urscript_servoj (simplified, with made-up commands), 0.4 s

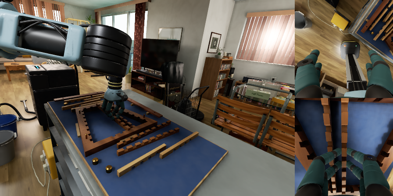R joints 37 84 -54 112 -97 77 59, 378 -386 47, -5 4 -100, -85 53 6, 6, tips 19 -10 131, 19 12 131, -19 11 131, -19 -11 131. L joints 119 47 -93 115 -65 98 -20, 385 143 308, 0 0 -100, 0 -100 0, 112, tips 19 66 131, 19 -66 131, -19 -66 131, -19 66 131. Torso joints 747. Base. Camera -172 -666 372, 91 21 -35, 25 -97 8
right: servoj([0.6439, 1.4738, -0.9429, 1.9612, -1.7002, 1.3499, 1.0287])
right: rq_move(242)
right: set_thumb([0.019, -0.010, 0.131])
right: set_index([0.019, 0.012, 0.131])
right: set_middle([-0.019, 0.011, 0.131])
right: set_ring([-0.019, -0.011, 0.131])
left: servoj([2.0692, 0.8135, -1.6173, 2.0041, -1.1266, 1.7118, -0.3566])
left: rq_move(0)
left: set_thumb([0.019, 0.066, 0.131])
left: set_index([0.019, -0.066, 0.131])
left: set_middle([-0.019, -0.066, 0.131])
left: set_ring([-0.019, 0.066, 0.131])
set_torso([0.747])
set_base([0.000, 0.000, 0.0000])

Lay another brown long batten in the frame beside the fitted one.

right: servoj([0.6295, 1.4579, -0.9549, 1.9463, -1.7200, 1.3292, 1.0291])
right: rq_move(255)
right: set_thumb([0.019, 0.008, 0.121])
right: set_index([0.019, -0.015, 0.115])
right: set_middle([-0.019, -0.017, 0.116])
right: set_ring([-0.019, 0.016, 0.115])
set_base([0.000, 0.000, 0.0004])
